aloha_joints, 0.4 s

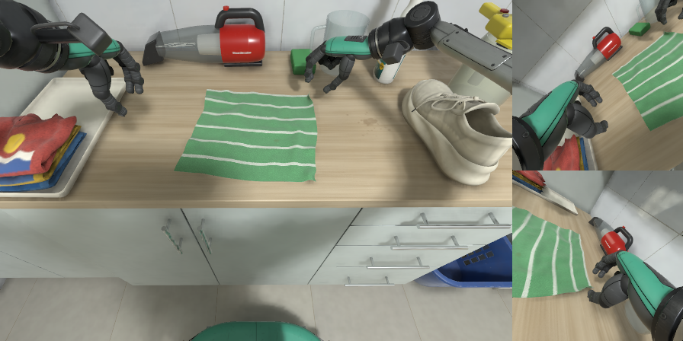R joints 83 38 -76 58 123 -52 -55, 667 -154 945, 10 30 -95, 52 80 31, 35, tips 15 22 124, 24 72 125, 6 72 125, -10 40 66, -22 39 59. L joints 63 72 -45 129 58 -73 45, 489 225 1030, 13 -2 -99, -98 14 -13, 38, tips 15 -20 124, 24 -74 125, 6 -74 125, -10 -41 66, -21 -39 59. Torso joints 248. Base. Head 0 46. Camera 131 0 1292, 60 0 -80, 0 -100 0
[1.101, 1.250, -0.794, 2.243, 1.021, -1.281, 0.786, 0.40, 0.015, -0.020, 0.124, 0.024, -0.074, 0.125, 0.006, -0.074, 0.125, -0.010, -0.041, 0.066, -0.021, -0.039, 0.059, 1.444, 0.670, -1.328, 1.016, 2.144, -0.903, -0.954, 0.37, 0.015, 0.022, 0.124, 0.024, 0.072, 0.125, 0.006, 0.072, 0.125, -0.010, 0.040, 0.066, -0.022, 0.039, 0.059, 0.248, 0.000, 0.000, 0.000, 0.001, 0.801]

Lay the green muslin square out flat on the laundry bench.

[1.101, 1.249, -0.794, 2.244, 1.020, -1.282, 0.786, 0.40, 0.015, -0.020, 0.124, 0.024, -0.074, 0.125, 0.006, -0.074, 0.125, -0.010, -0.041, 0.065, -0.021, -0.039, 0.059, 1.514, 0.708, -1.375, 1.087, 2.065, -0.919, -0.813, 0.38, 0.015, 0.021, 0.124, 0.024, 0.072, 0.125, 0.006, 0.071, 0.125, -0.010, 0.040, 0.066, -0.022, 0.040, 0.059, 0.248, 0.000, 0.000, 0.000, 0.002, 0.801]
